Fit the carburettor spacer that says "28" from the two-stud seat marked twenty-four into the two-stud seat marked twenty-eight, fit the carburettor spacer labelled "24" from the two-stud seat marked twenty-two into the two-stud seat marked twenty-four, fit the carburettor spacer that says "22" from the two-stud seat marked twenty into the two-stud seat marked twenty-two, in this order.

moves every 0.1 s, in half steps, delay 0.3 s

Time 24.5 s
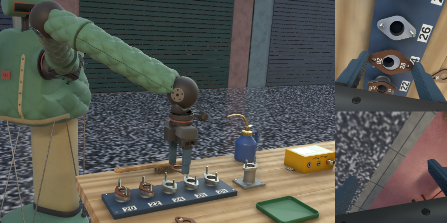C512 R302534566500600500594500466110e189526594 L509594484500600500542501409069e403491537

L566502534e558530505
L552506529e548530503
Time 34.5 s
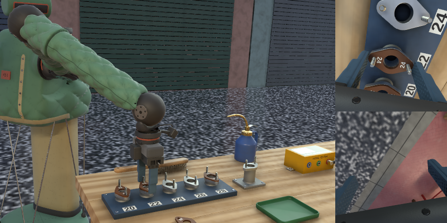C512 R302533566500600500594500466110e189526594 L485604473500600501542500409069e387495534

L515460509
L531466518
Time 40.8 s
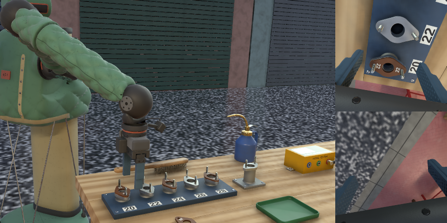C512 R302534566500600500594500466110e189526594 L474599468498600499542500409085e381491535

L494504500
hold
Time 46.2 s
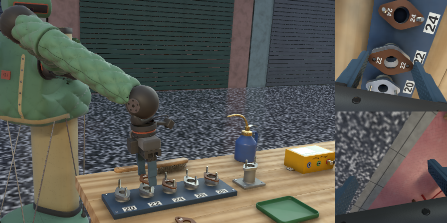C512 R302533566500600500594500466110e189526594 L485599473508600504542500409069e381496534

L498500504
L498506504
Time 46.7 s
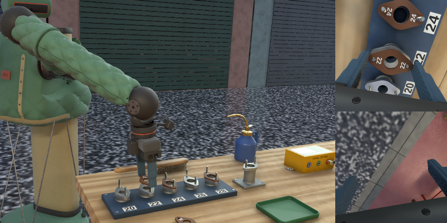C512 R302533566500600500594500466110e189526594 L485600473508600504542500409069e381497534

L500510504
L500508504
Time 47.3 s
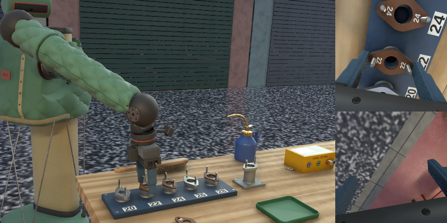C512 R302533566500600500594500466110e189526594 L485605473509600504542500409069e381500533

L498502502500500500516
hold
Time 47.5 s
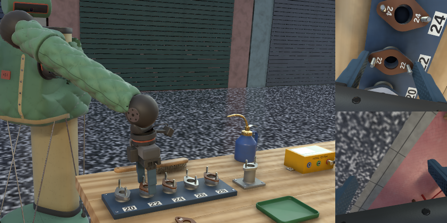C512 R302533567500600500594500466110e189526594 L485605473509600504542500409069e382500532

hold
hold
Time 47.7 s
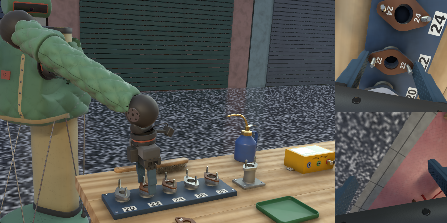C512 R302533567500600500594500466110e190526594 L485605473509600504542500409069e382500532

L498488504
L498478504500500502500e510502499
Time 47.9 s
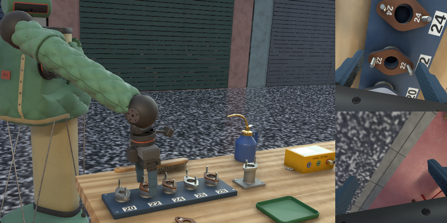C512 R302534566500600500594500466110e190526594 L485605473509600505542500409085e381500532

L498462502498500504500
L498446502496500504500
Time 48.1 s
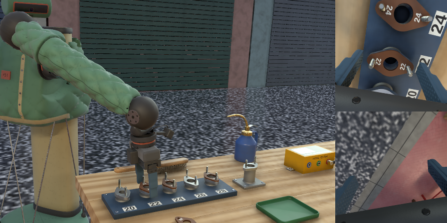C512 R302534566500600500594500466110e190526594 L485606473508600505542501409085e382500532

L498430502496500504500
L496416502496500506500e509470512
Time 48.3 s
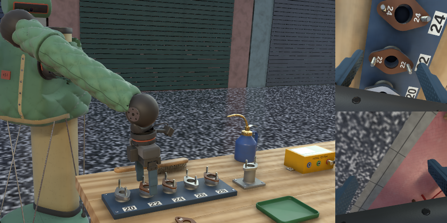C512 R302533566500600500594500466110e189526594 L485603473508600505542501409085e382499533

L498412502e513466513
L498418502498500506500
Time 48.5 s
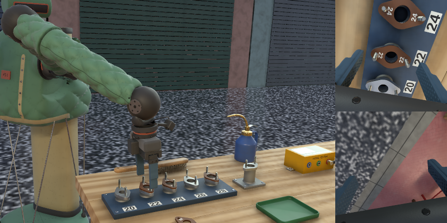C512 R302533567500600500594500466110e189526594 L485598473506600503542500409085e382495534

L498434500498500506500
L498444502498500504500
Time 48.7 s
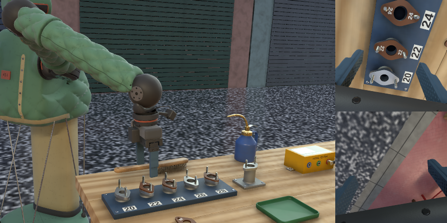C512 R302534566500600500594500466110e189526594 L485589473504600502542500409085e382491536

L498460502498500502500
L496470502
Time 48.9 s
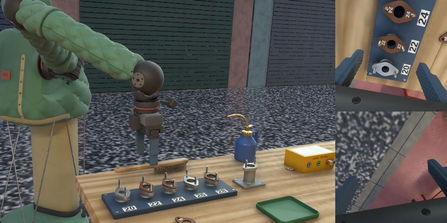C512 R302533567500600500594500466110e189526594 L485582473502600501542500409085e383486538

L498480502
hold
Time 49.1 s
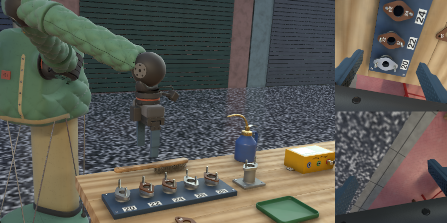C512 R302533566500600500594500466110e189526594 L485577473501600501542500409085e384483539

L500494504
hold
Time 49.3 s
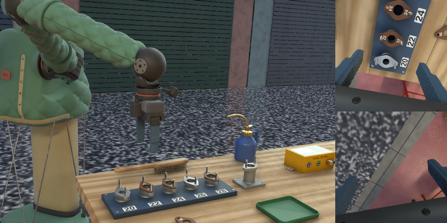C512 R302533566500600500594500466110e189526594 L485575473500600500542500409085e383481540

hold
hold
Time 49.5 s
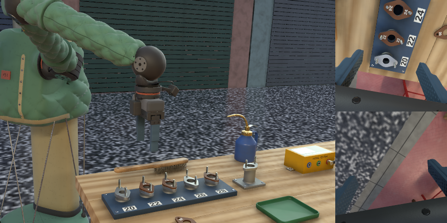C512 R302533566500600500594500466110e189526594 L485574473500600500542500409085e383481540

hold
hold
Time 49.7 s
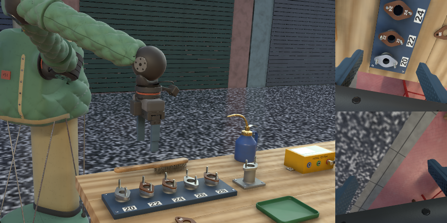C512 R302533566500600500594500466110e189526594 L485574473500600500542500409085e383481540

hold
hold
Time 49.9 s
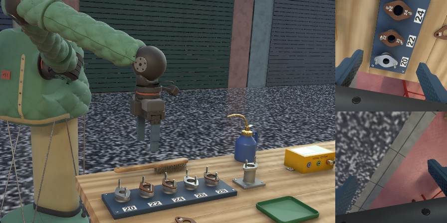C512 R302533566500600500594500466110e189526594 L485574473500600500542500409085e383481540

hold
hold
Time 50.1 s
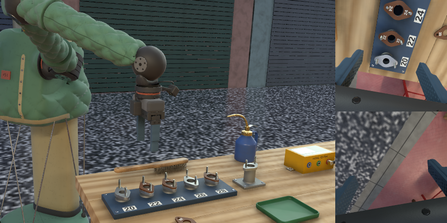C512 R302533566500600500594500466110e189526594 L485574473500600500542500409085e383481540

hold
hold
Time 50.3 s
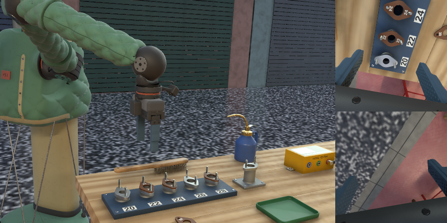C512 R302533566500600500594500466110e189526594 L485574473500600500542500409085e383481540

hold
hold
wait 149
done
